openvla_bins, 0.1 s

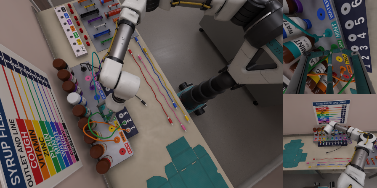R -184 118 668, -47 52 71, 84 50 19, 6, tips 0 -6 199, 15 9 199, -4 3 199. Base. Camera 784, 7 -26 -96

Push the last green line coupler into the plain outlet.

129 128 131 128 128 128 34 128 128 128 128 128 128 128 128 128 128 128 128
